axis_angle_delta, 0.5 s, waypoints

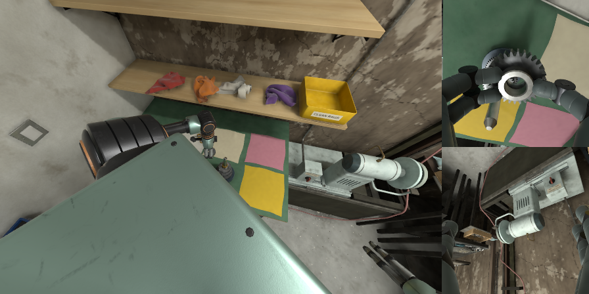R 418 -327 1162, 57 1 -82, 0 100 1, 126, tips 0 -75 146, 12 74 147, -12 74 147. L 321 397 1010, 0 1 -100, 67 74 0, 28, tips 0 25 129, 12 -20 130, -12 -20 131. Base. Head 49 57. Camera 98 53 1689, 36 40 -84, 75 -66 0

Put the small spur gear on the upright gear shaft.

right position: 0.0 0.0 0.0; thumb: 0.0 0.0 0.0; index: 0.0 0.0 0.0; middle: 0.0 0.0 0.0
left position: 3.7 -8.0 1.9; rotation: -0.18 0.08 -0.98 3.3; gripper: 1.3; thumb: 0.0 -0.7 -0.3; index: 0.0 0.6 -0.2; middle: 0.0 0.6 -0.2
base: 0.0 0.0 0.0
head: -0.1 0.0
